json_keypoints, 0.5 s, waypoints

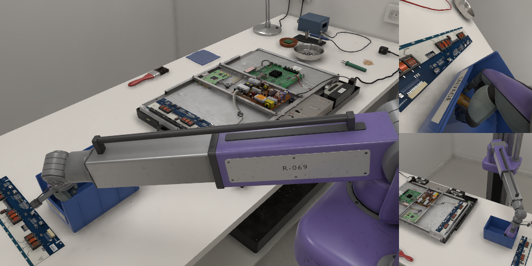R 728 390 824, -11 -20 -97, 99 -1 -11, 19, tips 15 21 122, 15 75 123, 6 36 85, -8 31 78, -18 32 70. Camera -45 626 1596, 57 -56 -59, -71 -70 -2
{"arm": {"points": [740.5, 414.8, 941.2, 708.0, 390.5, 826.5, 747.2, 390.0, 822.3], "thumb": [14.9, 20.7, 121.9], "index": [15.4, 74.7, 122.7], "middle": [6.2, 35.6, 84.7], "ring": [-8.4, 31.2, 77.8], "little": [-18.2, 32.1, 69.7]}}

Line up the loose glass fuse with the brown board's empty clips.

{"arm": {"points": [742.1, 399.3, 1063.0, 710.0, 375.2, 948.2, 749.4, 374.8, 944.1], "thumb": [14.8, 20.3, 122.1], "index": [15.2, 74.7, 122.6], "middle": [6.2, 36.2, 86.2], "ring": [-8.4, 31.1, 77.2], "little": [-18.1, 32.3, 70.6]}}
